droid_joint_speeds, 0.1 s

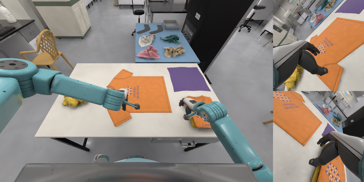R joints -4 32 -9 121 16 -71 24, 400 -284 890, 0 0 -100, 100 0 0, 67, tips 15 8 125, 21 88 126, 4 90 125. L joints 84 25 -112 117 32 -80 107, 420 66 951, 0 0 -100, -100 0 0, 65, tips 15 -9 125, 21 -87 126, 4 -89 125. Torso joints 400. Base. Head 0 52. Camera 115 0 1449, 62 0 -79, 0 -100 0

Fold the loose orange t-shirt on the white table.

[0.46, -0.23, -0.25, -0.37, -0.13, -0.08, -0.02, 0.34, -0.004, -0.054, -0.001, 0.000, 0.032, -0.006, 0.000, 0.000, 0.000, -0.04, 0.36, -0.14, -0.29, -0.16, 0.56, -0.26, 0.34, 0.000, 0.083, 0.004, 0.000, -0.044, -0.001, 0.000, -0.009, 0.000, 0.007, 0.000, 0.000, 0.00, 0.00, 0.00]
